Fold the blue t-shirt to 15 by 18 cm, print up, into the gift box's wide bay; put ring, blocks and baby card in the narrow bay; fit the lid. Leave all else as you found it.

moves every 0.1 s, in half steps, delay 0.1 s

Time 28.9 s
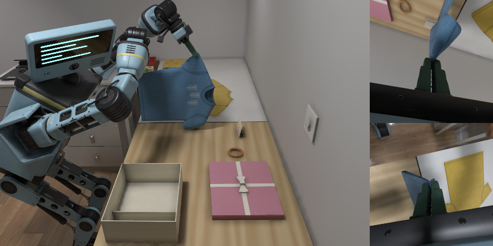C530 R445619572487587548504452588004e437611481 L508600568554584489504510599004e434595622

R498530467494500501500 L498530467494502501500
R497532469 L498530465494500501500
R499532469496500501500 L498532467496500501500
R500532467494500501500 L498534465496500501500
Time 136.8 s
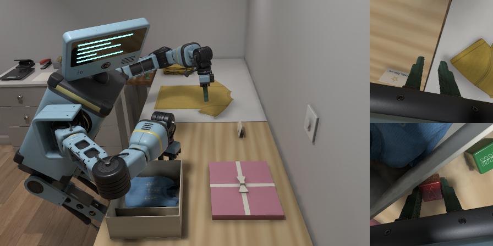C530 R475688491500600500410500544033e442638422 L520660588506599489504510599026e468626651

R502444502
R502430502
R502420500500506500500e502462502
R505416497500514500500e500458502
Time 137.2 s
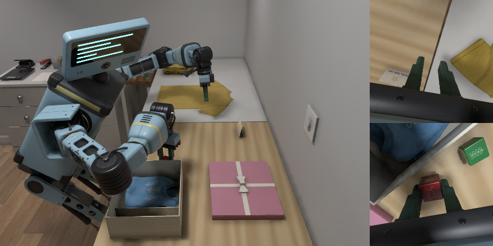C530 R475675492500600500411500545033e443632423 L520660588506599489504510599026e468626651

R506430491500520500500e495462503
R505448485500524500500e494472501
R504468476500528500500
R506482467500530500500
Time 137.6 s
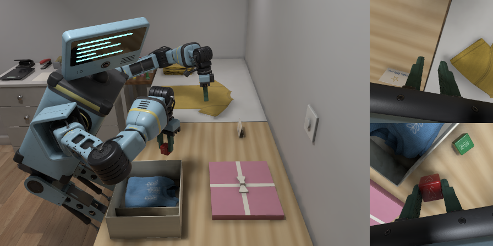C530 R476661489501600500419500558033e442626423 L520660588506599489504510599026e468625651

R506488456500530500500
R505492448500530500500
R507494440500532500500
R508494434500532500500
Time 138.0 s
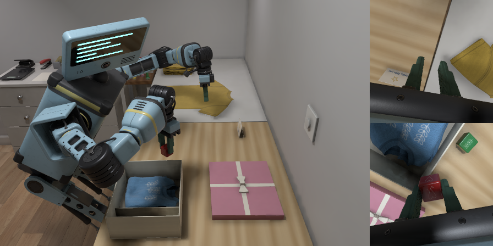C530 R477659479500600500434500576033e435627418 L520660588506599489504510599026e467625651

R508494430500532500500
R507496428498530500500
R507498428498530500500
R506500430500528500500
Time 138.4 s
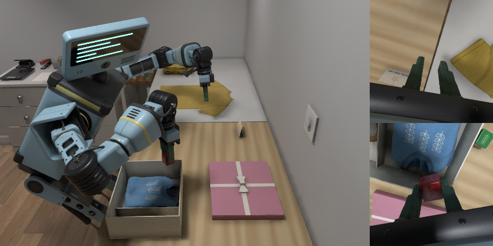C530 R479657464500600500454500589033e427629413 L520660588506599489504510599026e467625651

R506500430500528500500
R507500426500526500500e464500485
R506502422500526500500
R507502418498526500500
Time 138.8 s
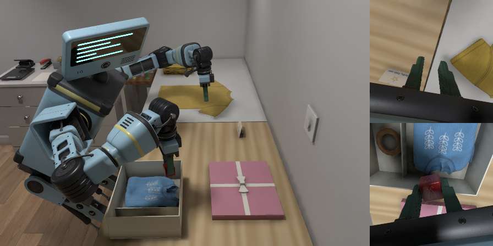C530 R481658448500600501473499596033e419630409 L520660589506599489504510599026e468626651

R506506420498524500500
R505506424500522500500
R504510430500522500500
R505514440498520500500
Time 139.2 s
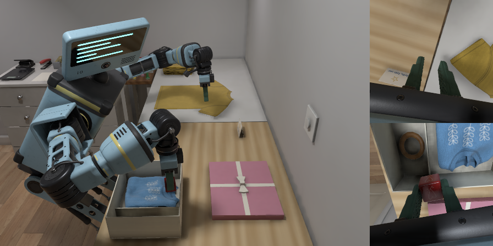C530 R482659431500600501491499600033e414632407 L520660588506599489504510599026e468626651

R503522458498514500500
R503526474500510500500
R500518488
hold
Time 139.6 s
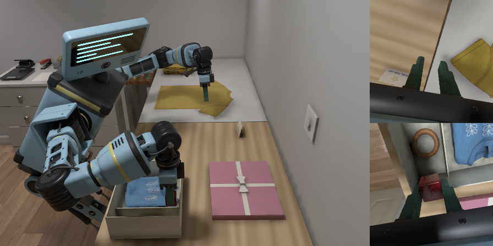C530 R483664423500600500501500600033e412633406 L520660588506599489504510599026e468626651

hold
hold
R500516502
R500534502
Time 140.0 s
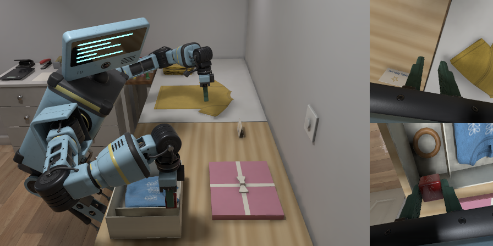C530 R483665423500600500501500600033e411633406 L520660589506599489504510599026e468626651

R498542502
R500538502
R500522502500498500500
hold
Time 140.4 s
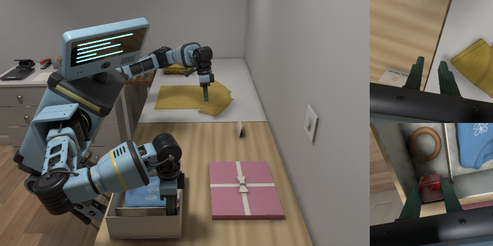C530 R483672423500600500501500600033e410635406 L520660588506599489504510599026e468626651

R500500500
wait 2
R500504500
R500506500
R500508500
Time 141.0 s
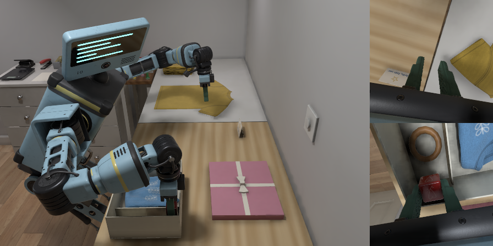C530 R483673423500600500500500600033e410635406 L520660588506599489504510599026e468626651

R500510500
R500512500
R500512500
R500510500
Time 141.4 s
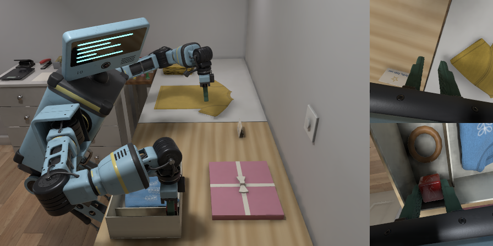C530 R483676423500600500500500600033e410636406 L520660588506599489504510599026e468626651

R500510500
R500510500
R500512500
R500512500
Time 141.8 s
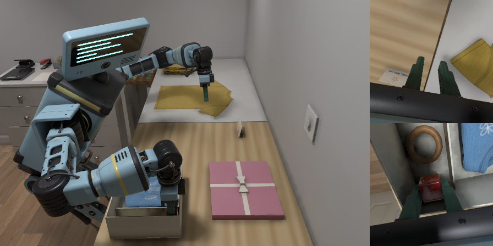C530 R483678423500600500501500600033e409637405 L520660588506599489504510599026e468626651

R500510500
R500510500
R500512500
R500512500
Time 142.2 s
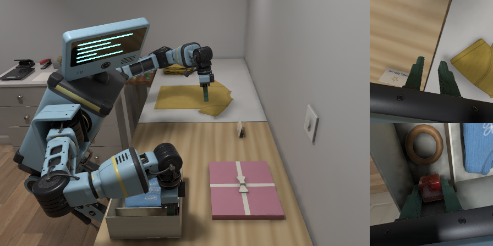C530 R483680423500600500501500600033e409637405 L520660588506599489504510599026e468626651

R500512500
R500510500
R500510500
R500510500
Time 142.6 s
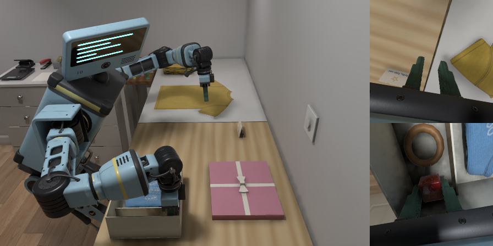C530 R483683423500600500501500600033e409638405 L520660588506599489504510599026e468626651

R500512500
R500512500
R498512500498500500500
R500510500
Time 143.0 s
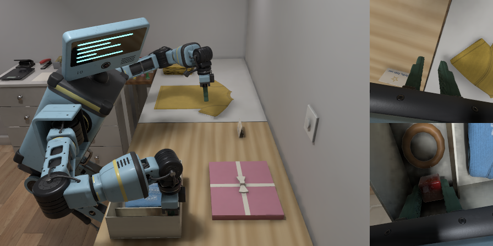C530 R483685423500600500501500600033e408638405 L520660588506599489504510599026e468626651

R500510500
R500510500
R500512500
R500510500
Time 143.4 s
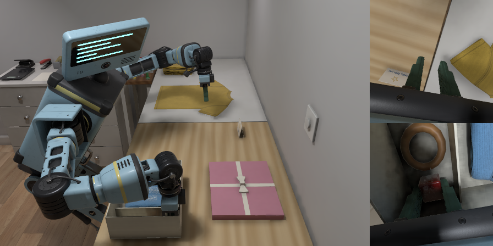C530 R483687423500600499501501600033e408638405 L520660589506599489504510599026e468626651

R500500500
hold
hold
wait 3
R500500500500500500515
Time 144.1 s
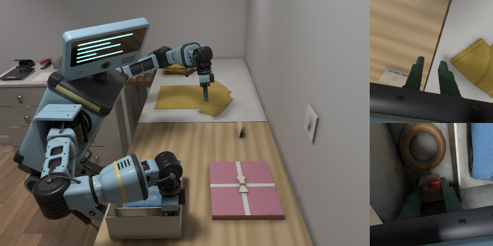C530 R483687423500600499501501600033e408639405 L520660589506599489504510599026e468626651

R500500500500500500507
hold
hold
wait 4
R500484500
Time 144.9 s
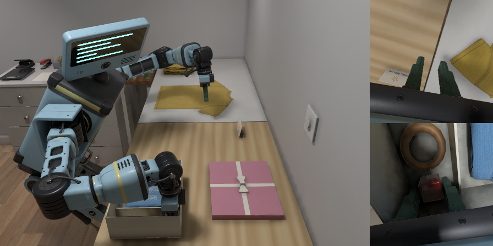C530 R483687423500600499501501600040e408639405 L520660588506599489504510599026e468626651

R500466500502502500500
R500450502
R500440502
R500434502
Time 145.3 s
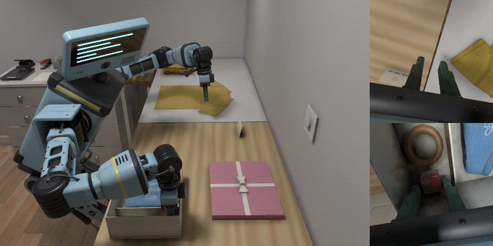C530 R482677423500600500501500600040e409637405 L520660588506599489504510599026e468626651

R500436502
R498450500
R500466500
R500482500
